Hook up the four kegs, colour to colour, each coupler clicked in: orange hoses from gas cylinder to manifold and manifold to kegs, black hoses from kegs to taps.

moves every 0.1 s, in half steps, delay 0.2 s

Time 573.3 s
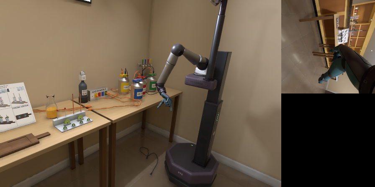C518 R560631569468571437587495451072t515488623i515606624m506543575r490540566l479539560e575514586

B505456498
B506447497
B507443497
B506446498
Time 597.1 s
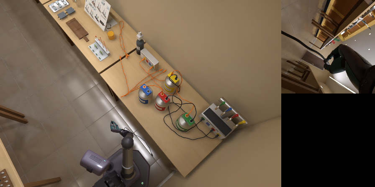C568 R419946345459509591409501459003t514534624i516559626m507545563r490543556l478542551e468854286

R500446500e500446500
R501448497e498448501
R501448497e499448503
R499444498e500446500
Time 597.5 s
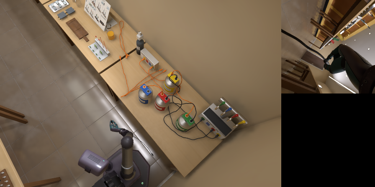C568 R419937345460509591409501459003t514534624i516559626m507545563r490543556l478542551e468845285

R499444498e500446500
R499444498e500446500
R499446498e501446502
R500446500e499446503
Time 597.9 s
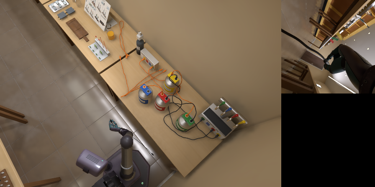C568 R419927345459509591409501459003t514534624i516559626m507545563r490543556l478542551e468834285

R500442500e500444500
R502442499e500444500
R501442497e500444500
R501446497e499446503
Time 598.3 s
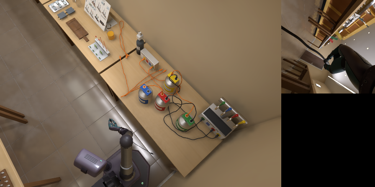C568 R419919345459509591409501459003t514534624i516559626m507545563r490543556l478542551e468828286

R499446498e499446503
R499442498e499444498
R499442498e499444498
R499444498e499444498
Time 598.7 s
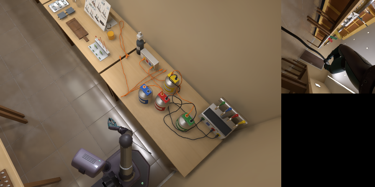C568 R419911345459509591409501459003t514534624i516559626m507545563r490543556l478542551e468819286

R499446498e500448500
R499448498e500448500
R501448497e500448500
R501448497e501450502
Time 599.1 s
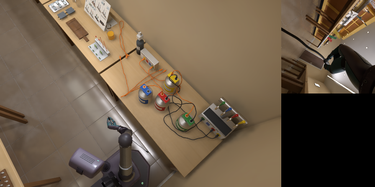C568 R419902345459509591409501459003t514534624i516559626m507545563r490543556l478542551e468810285

R502446499e500448500
R500448500e499448503
R500446500e499448503
R499444498e498446501
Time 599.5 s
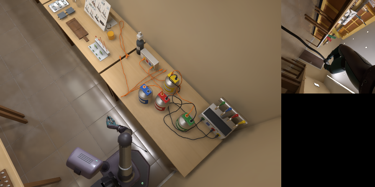C568 R419894345459509591409501459003t514534624i516559626m507545563r490543556l478542551e468802285

R499444498e500446500
R499444498e500446500
R499446498e500446500
R501446497e500448500
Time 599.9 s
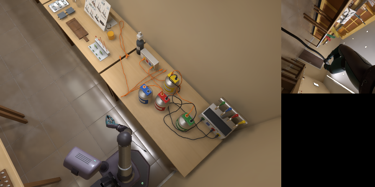C568 R419885345459509591409501459003t514534624i516559626m507545563r490543556l478542551e468793286

R501448497e500448500
R501448497e500448500
R499448498e500448500
R499450498e499450503
